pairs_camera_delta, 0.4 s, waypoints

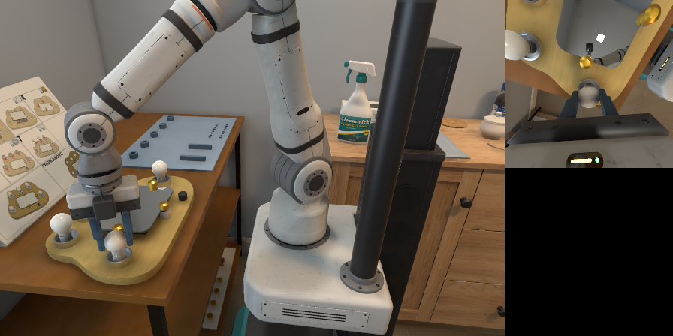R -256 136 635, 0 89 45, 95 -14 28, 38. Base. Camera 1261, 0 -89 -46

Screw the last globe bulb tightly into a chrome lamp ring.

position x=+0 y=+0 z=+0 rotation rx=+0.0 ry=+7.8 rz=+4.1 grip=-8 | base forward=+0 left=+0 turn_left=+0.0
